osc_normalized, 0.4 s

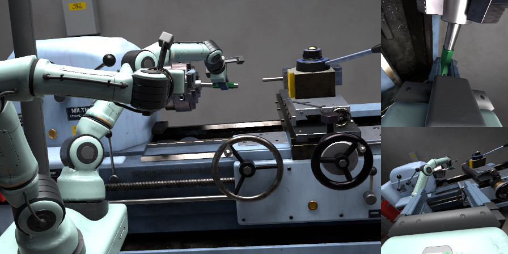R 289 -68 1309, 3 100 -7, 99 -4 -9, 94. L 381 743 1117, 15 73 -66, 7 66 75, 21. Camera 452 -1194 1510, -11 96 -27, 99 8 -9

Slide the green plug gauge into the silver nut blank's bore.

[0.000, 0.000, 0.000, 0.000, 0.000, 0.000, -1.00, -0.025, 0.001, 0.059, 0.002, -0.095, -0.008, 1.00]
